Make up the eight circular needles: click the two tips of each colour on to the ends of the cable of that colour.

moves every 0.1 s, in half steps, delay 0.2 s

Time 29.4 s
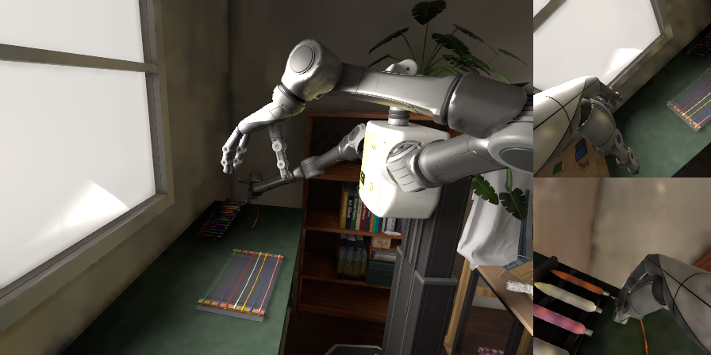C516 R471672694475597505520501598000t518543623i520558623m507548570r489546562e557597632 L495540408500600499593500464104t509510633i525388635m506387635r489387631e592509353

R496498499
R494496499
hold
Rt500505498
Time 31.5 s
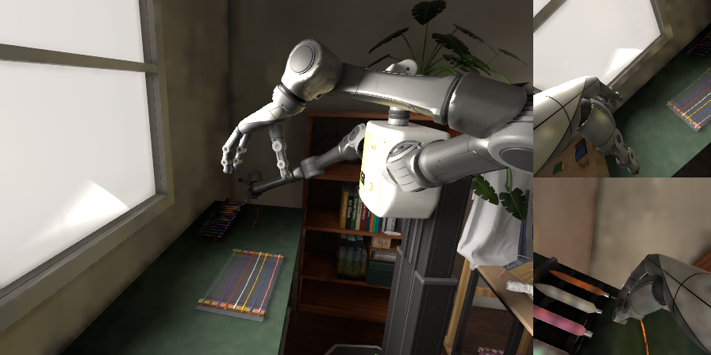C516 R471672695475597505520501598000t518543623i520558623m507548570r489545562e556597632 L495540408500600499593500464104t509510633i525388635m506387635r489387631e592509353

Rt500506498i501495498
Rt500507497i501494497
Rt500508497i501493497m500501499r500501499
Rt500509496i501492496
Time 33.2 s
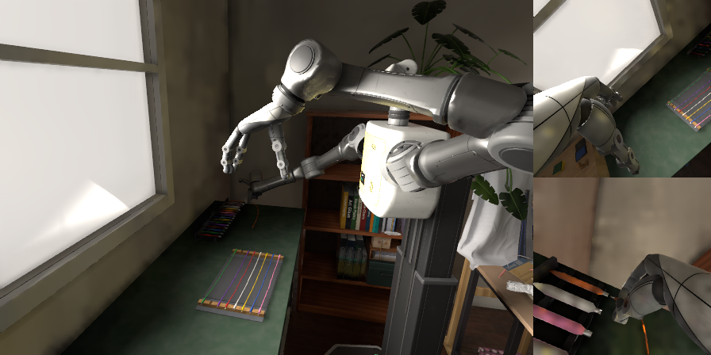C516 R471672694475597505520501598000t518543623i519558624m507548569r489546563e558597632 L495540408500600499593500464104t509510633i525388635m506387635r489387631e592509353

R494496499
hold
Rt500505498i501495498
Rt500506497i501494497r500500499
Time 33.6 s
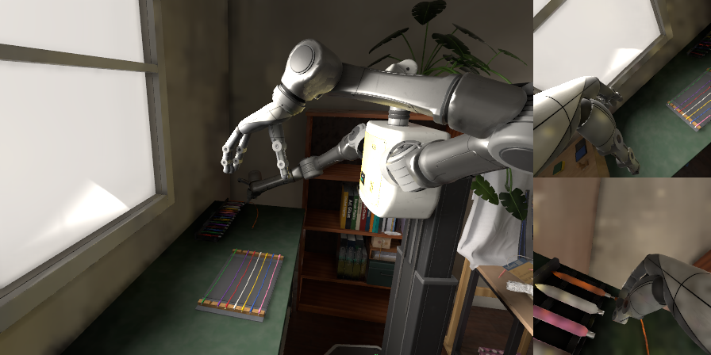C516 R470671695475597505520501598000t518543623i519558624m507548569r489546563e556597631 L495540408500600499593500464104t509510633i525388635m506387635r489387631e592509353

Rt500507497i501493497m500501499
Rt500509496i501492495r500500498
R503498497t500510496i502491495
R505498497t500510496i502490495m500500499
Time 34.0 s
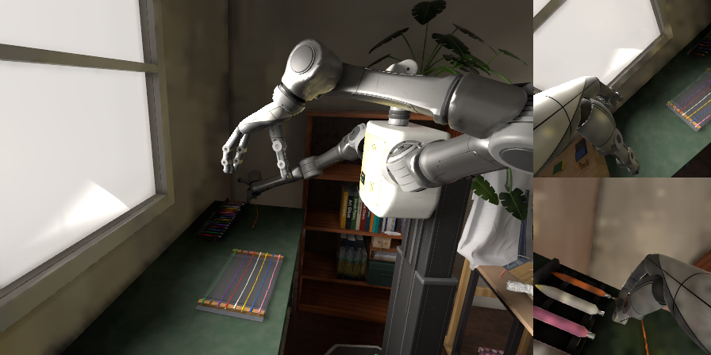C516 R470671695475597505520501598000t518543623i519558624m507548569r489546562e555597631 L495540408500600499593500464104t509510633i525388635m506387635r489387631e592509353

R508498498t500509496i502492496
R510496500t500506497i501495497
Rt500505498i501496498m500500501
Rt500505498i500496498m500500502r500500501
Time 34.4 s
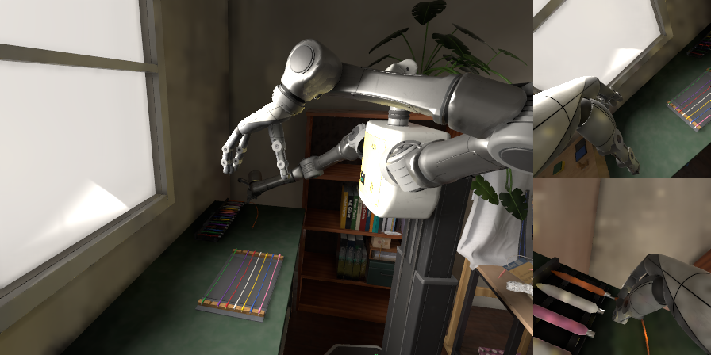C516 R470671694475597505520501598000t518543623i520558624m507548568r489546561e557597632 L495540408500600499593500464104t509510633i525388635m506387635r489387631e592509353

Rt499505498
R501498498t500505498r500500502
hold
R502502500
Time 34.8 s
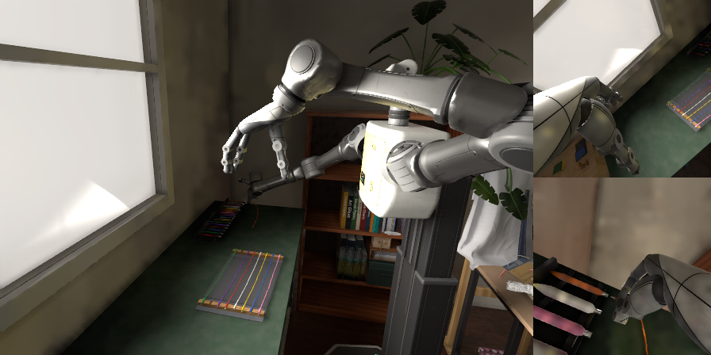C516 R471671694475597505520501598000t518543623i519558623m507548569r489546561e558597632 L495540408500600499593500464104t509510633i525388635m506387635r489387631e592509353

R500504502t500505498m500500501
Rt500505498
R498498500t500505498r500499500
R496498499t500505498
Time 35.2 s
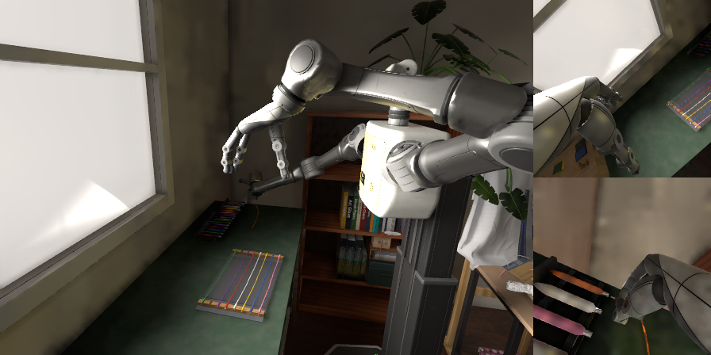C516 R471672695475597504520501598000t518543623i519558623m507548570r489546563e557597632 L495540408500600499593500464104t509510633i525388635m506387635r489387631e592509353

R496496499t500505498
R498496499t500505498
Rt500505498
Rt500505498
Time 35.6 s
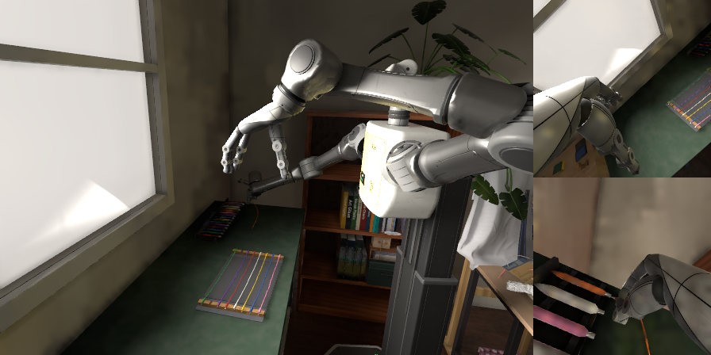C516 R470672695475597505520501598000t518543623i519558623m507548570r489545563e555597631 L495540408500600499593500464104t509510633i525388635m506387635r489387631e592509353

Rt500505498
Rt500506497i501494497m500500501
R500498500t500511496i502490495
Rt501515493i503486492m500500499
R498496499t501515493r500501499
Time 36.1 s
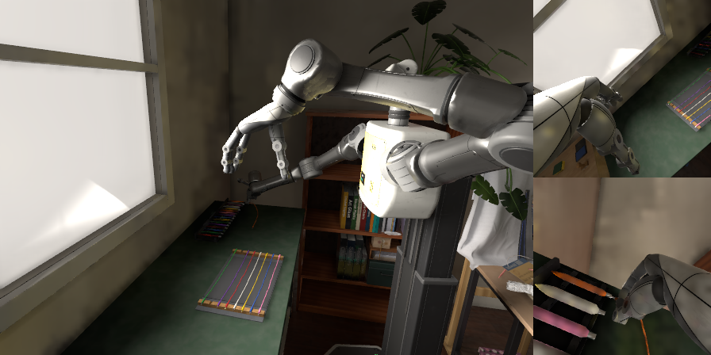C516 R470672695475597505520501598000t518543623i519558623m507548570r489545563e555597631 L495540408500600499593500464104t509510633i525388635m506387635r489387631e592509353

R496496499t501515493i503485492m500501498r500501498
R494496499t501515493
R494496501t501515493
R494496501t501516493m500500499
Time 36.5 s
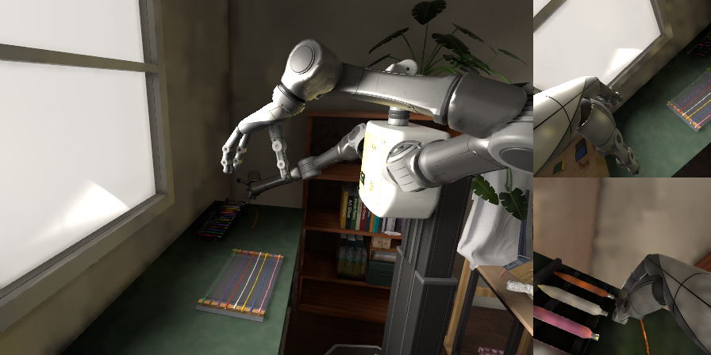C516 R468672695475597504520501598000t518543623i519558624m507549569r489546561e553597630 L495540408500600499593500464104t509510633i525388635m506387635r489387631e592509353

R492496500t501517492i503484491
R490498500t502520490i504482488
R487498499t502523488i505479486
R487498497t502526485i505477483
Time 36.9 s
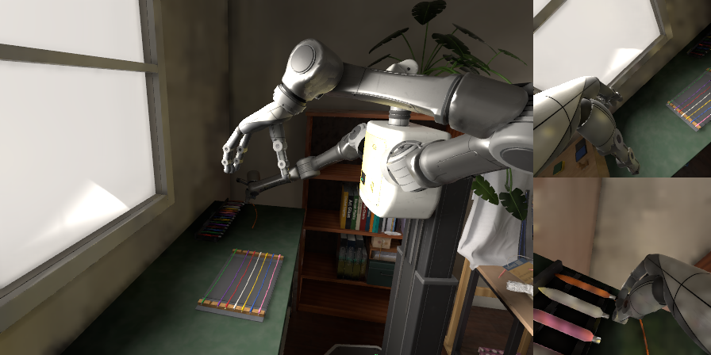C516 R468672696475597505520501598000t518543623i520558624m507549568r489546561e551597628 L495540408500600499593500464104t509510633i525388635m506387635r489387631e592509353

Rt503529484i506475481
Rt504531481i507472478
Rt503531481
Rt504531481
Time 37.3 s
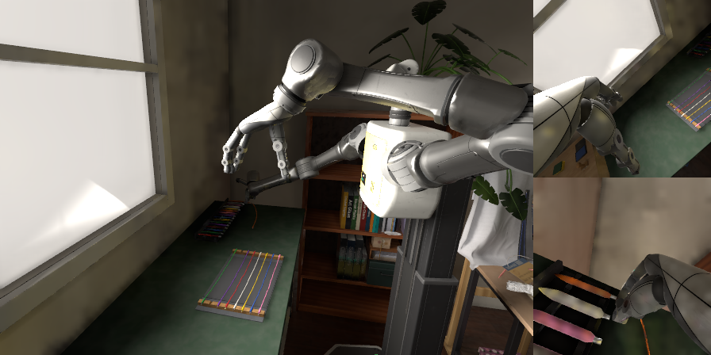C516 R468672696475597505520500598000t518543623i519557624m507549568r489546561e549597627 L495540408500600500593500464104t509510633i525388635m506387635r489387631e592510353

R497496497t503531481
R507496494t503529484i506475481
R509498494t501514494i503487493
Rt500499500i500499500
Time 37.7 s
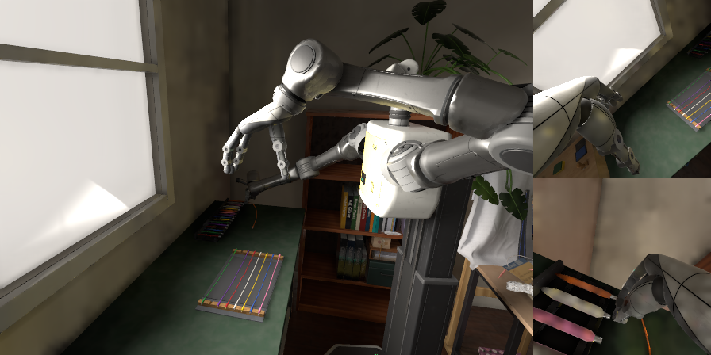C516 R467672695475597505520500598000t518543623i519557624m507549568r489546561e550597628 L495540408500600500593500464104t509510633i525388635m506387635r489387631e592510353

Ri500501500
Rt500499500
R504496499t500499500i500502500
Rt500498500i500502500
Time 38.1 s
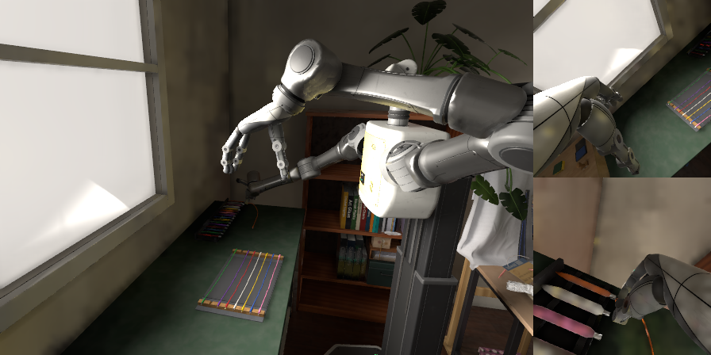C516 R468672695475597505520501598000t518542623i519558624m507549568r489546561e553597629 L495540408500600499593500464104t509510633i525388635m506387635r489387631e592509353

Rt499495499i499506500m500500502r500498504
Rt499495499i499506500m500498508r500497507
Rm500499509r500497507
Rm500499507r500499506
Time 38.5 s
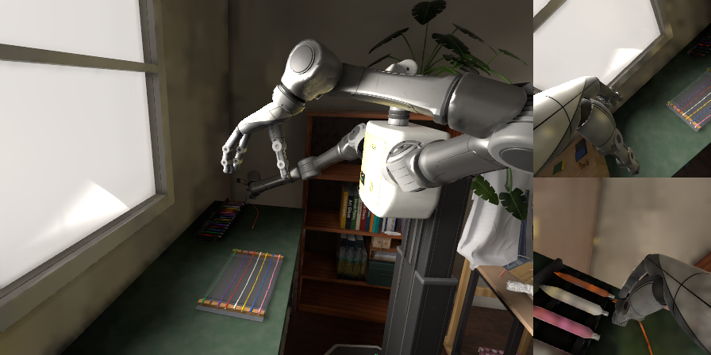C516 R468672695475597505520501598002t518538622i519564624m507548570r489544564e553597629 L495540408500600499593500464104t509510633i525388635m506387635r489387631e592509353

Rm500500505
Rm500500502r500501503
R504498499m500500502
R506498499502502501500m500500502r500500501
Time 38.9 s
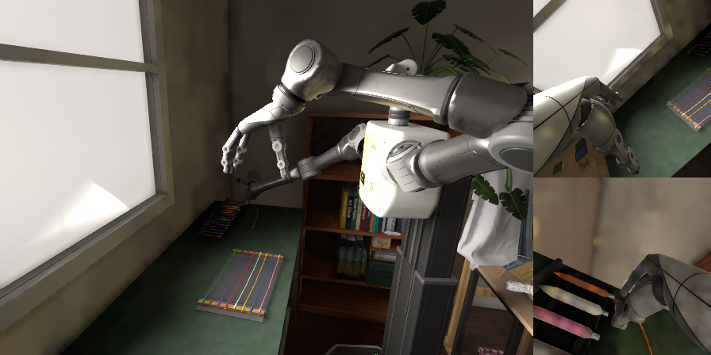C516 R468672695475597505520501598004t517536622i518566624m507547578r489543570e553597629 L495540408500600499593500464104t509510633i525388635m506387635r489387631e592509353

R506498501
R506498501500502500500
R506498499500502500500
hold
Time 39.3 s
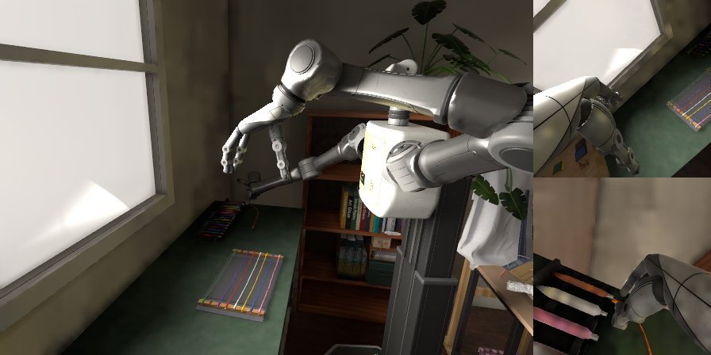C516 R469672695475597506521500598004t517536622i518566624m507547580r489543571e554598630 L495540408500600499593500464104t509510633i525388635m506387635r489387631e592509353

hold
hold
R504496499
R513492495500498502500
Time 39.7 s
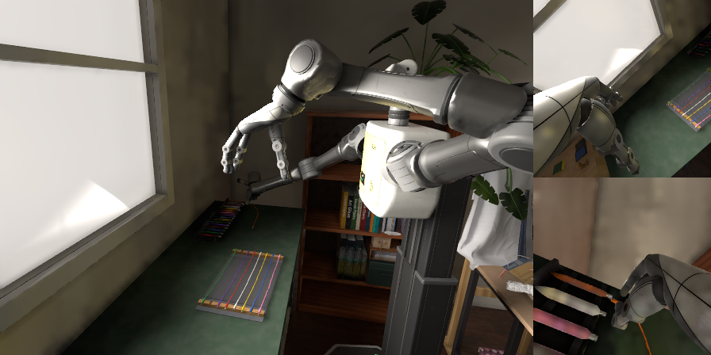C516 R469672695475597506522500598004t517536622i518566624m507547580r489543571e554598630 L495540408500600499593500464104t509510633i525388635m506387635r489387631e592509353

R524486490501496504500e548494532
R530482489499496506500e557492534
R530480489500496508500e554492531
R530480489501496506500
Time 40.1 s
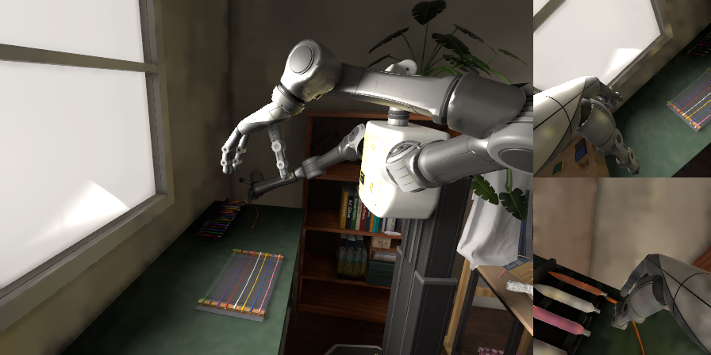C516 R472670694473596506520499598004t517536622i518566624m507547580r489543571e560597634 L495540408500600500593500464104t509510633i525388635m506387635r489387631e592509353

R526482488501496504500
R515488493499496504500
hold
hold
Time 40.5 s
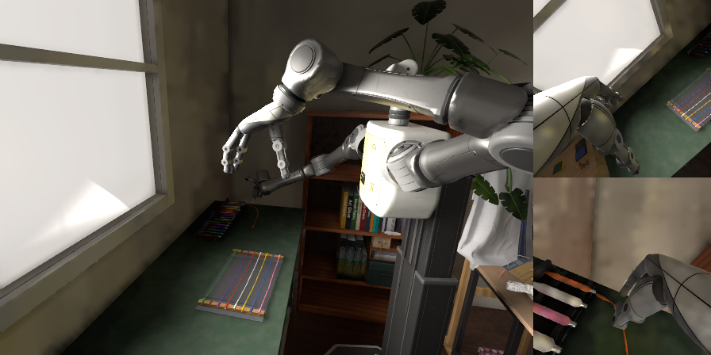C516 R478667692468595506517499598004t517536622i518566624m507547580r489543571e571595640 L495540408500600499593500464104t509510633i525388635m506387635r489387631e592509353

hold
hold
hold
hold
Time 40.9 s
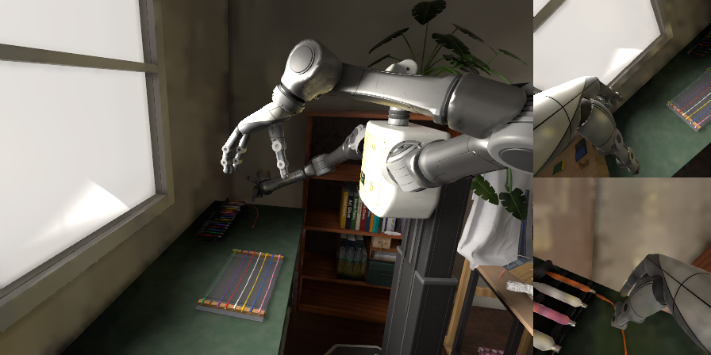C516 R478667692468594505517500599004t517536622i518566624m507547580r489543571e573595640 L495540408500600499593500464104t509510633i525388635m506387635r489387631e592509353

hold
hold
R487510507500504498500
R473522516500508498500
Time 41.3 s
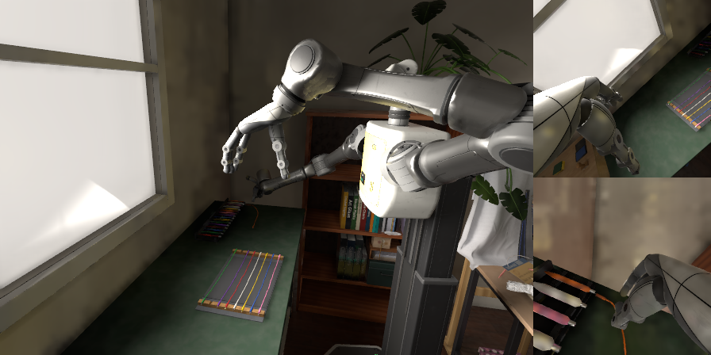C516 R478667692468594505517500599004t517536622i518566624m507547580r489543571e573595640 L495540408500600499593500464104t509510633i525388635m506387635r489387631e592509353

R465524518500508498500
R467522516501506498500
R476520510501508498500
R485520506501508498500
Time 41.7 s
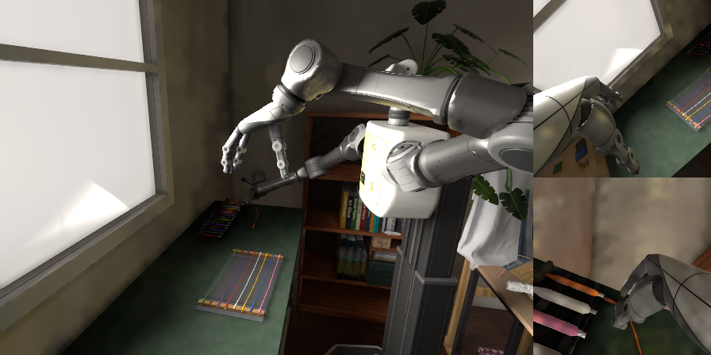C516 R472672695470595506521501598004t517536622i518566624m507547580r489543571e563597635 L495540408500600499593500464104t509510633i525388635m506387635r489387631e592509353

R492516502
R500512500
hold
hold
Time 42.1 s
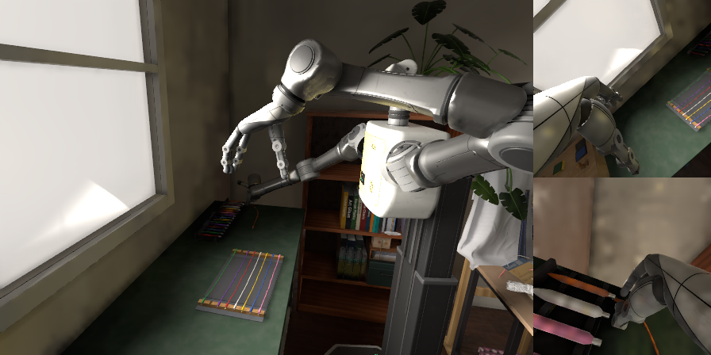C516 R468676696471595507525500597004t517536622i518566624m507547580r489543571e551599627 L495540408500600499593500464104t509510633i525388635m506387635r489387631e592509353

Rt500501500i500499500
Rt501504500i501496500
hold
Rt501504500i500496500
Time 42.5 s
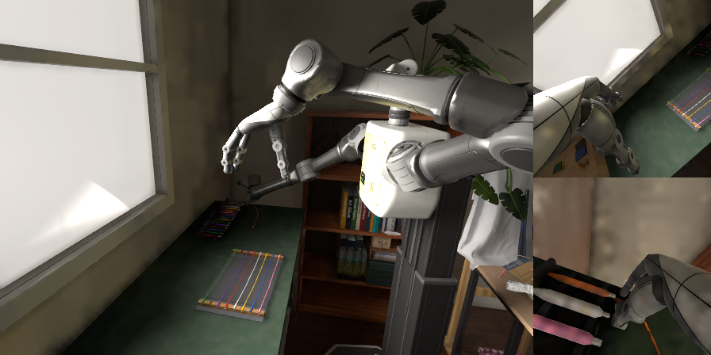C516 R469676697471595508525499597003t517537622i519565623m507547580r489543571e551599626 L495540408500600500593500464104t509510633i525388635m506387635r489387631e592509353

Rt501504501i500496501
Rt501504501i500496501
Rt500504500i500496500
Rt500502499i500499499
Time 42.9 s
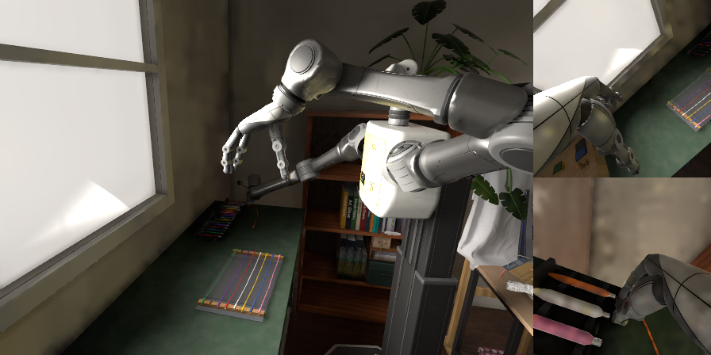C516 R469676697471595508525499597000t518542622i519560624m507547580r489543571e551599626 L495540408500600500593500464104t509510633i525388635m506387635r489387631e592509353

Rt501505497i501496497m500500498r500500498
Rt500505498m500500497r500500497
R503500497m500500496r500500497
R516494496m500500497r500500497
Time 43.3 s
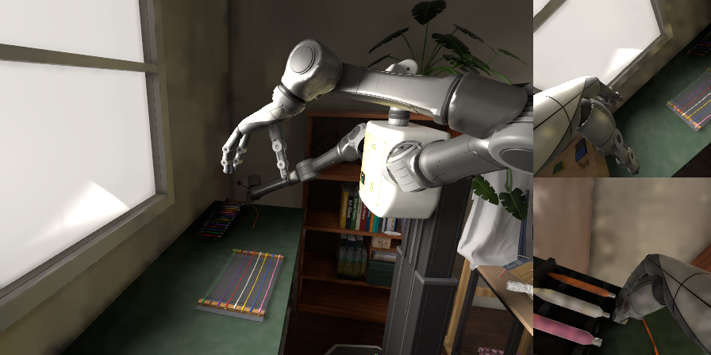C516 R469676697471595508525499597000t518543622i520558623m507547579r489543570e551599626 L495540408500600500593500464104t509510633i525388635m506387635r489387631e592509353

R528486496
R522472497m500501497r500501498
R510468498t500505498i500495498r500501498
R502478500t501506498i501494498m500500497r500501498
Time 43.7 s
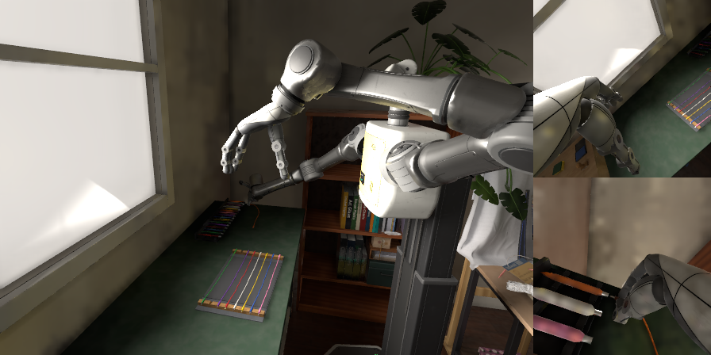C516 R472675696471595508525499597000t518543622i520558623m507547576r489543567e556600630 L495540408500600500593500464104t509510633i525388635m506387635r489387631e592509353

Rm500500497r500501497
Rt500504498i500497498m500500497
Rt500504498i500497498r500501498
hold
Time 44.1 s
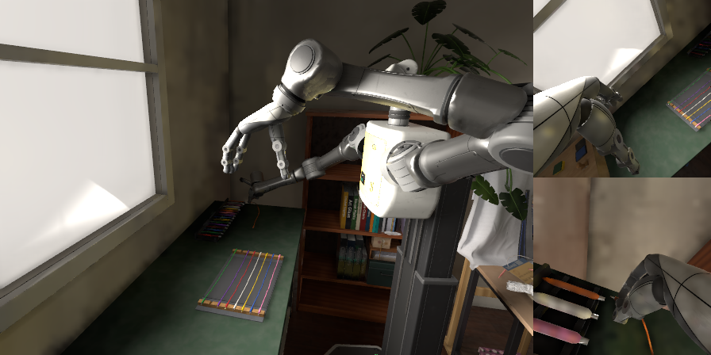C516 R472671696471595508525500597000t518543623i520558624m507548572r489545564e559598632 L495540408500600500593500464104t509510633i525388635m506387635r489387631e592509353

R506496499
R511496493498498499500
R516496488497496495500
R510498490499496494500
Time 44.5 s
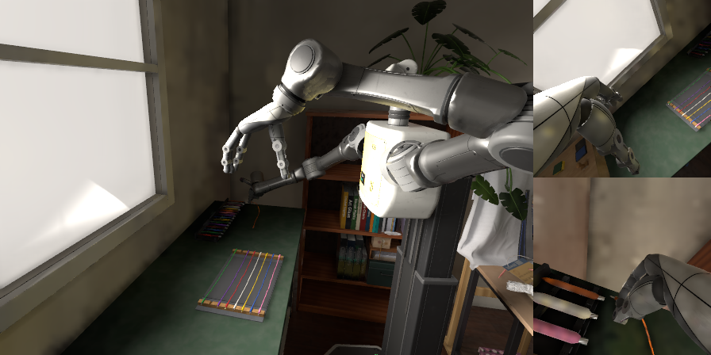C516 R473671696471596508525500597000t518543622i519558623m507548570r489546563e559598633 L495540408500600499593500464104t509510633i525388635m506387635r489387631e592509353

hold
R497500497500498498500
R494500499
hold
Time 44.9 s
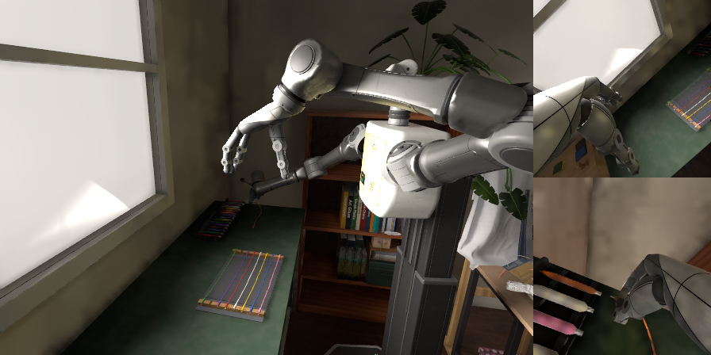C516 R474671694474596506523500597000t518543622i519558623m507548570r489546563e561598634 L495540408500600499593500464104t509510633i525388635m506387635r489387631e592509353

hold
R504498499
hold
hold
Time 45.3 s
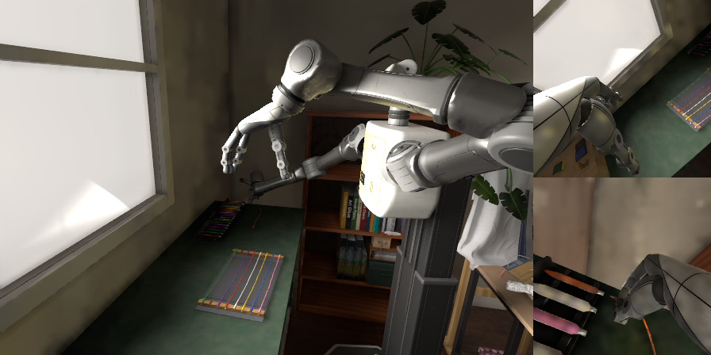C516 R473672694475597506522500598000t518543622i519558623m507548570r489546563e560598633 L495540408500600499593500464104t509510633i525388635m506387635r489387631e592509353

R496498499500498500500
R492498500500496500500
R494498499500496500500
R496498499
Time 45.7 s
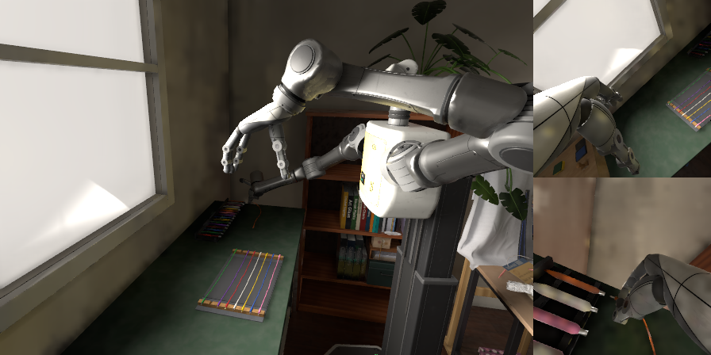C516 R472672694475597505521500598000t518543622i519558623m507548570r489546563e559598633 L495540408500600499593500464104t509510633i525388635m506387635r489387631e592509353

hold
hold
hold
R498496500
R496496501
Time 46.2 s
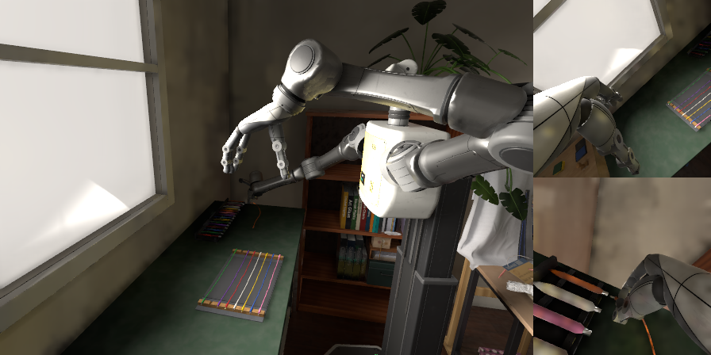C516 R471672694475597505520500598000t518543622i519558623m507548570r489546563e558598632 L495540408500600499593500464104t509510633i525388635m506387635r489387631e592509353

R494496501
R494498501
hold
Rt500505498
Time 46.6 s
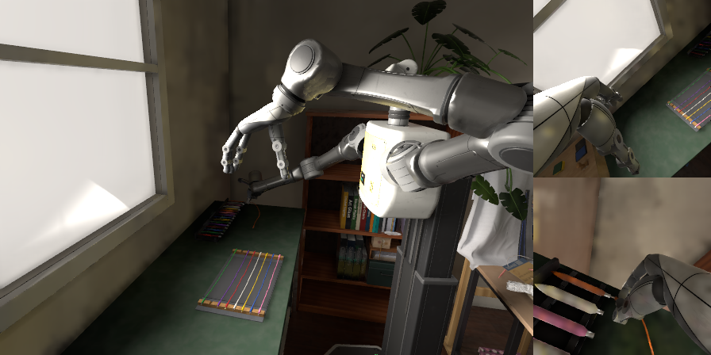C516 R470672695475597505520500598000t518543622i519558623m507548570r489546563e556598631 L495540408500600499593500464104t509510633i525388635m506387635r489387631e592509353

Rt500506497i501495498m500501499r500500499
Rt500507497i501494498
Rt501511496i502491496
R500496498t502519491i504483490
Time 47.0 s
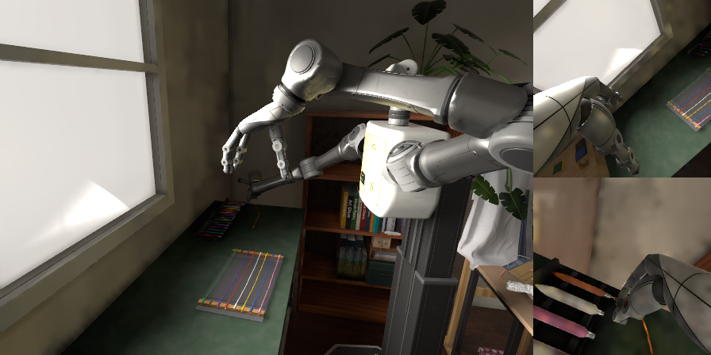C516 R470672695475597505520500598000t518543622i519558623m507548570r489546562e556598631 L495540408500600499593500464104t509510633i525388635m506387635r489387631e592509353

R498496499t504529484i506475482
R496498499t504530482i506473480
R494498499t504531482m500500499r500501499
R490498502t504531481
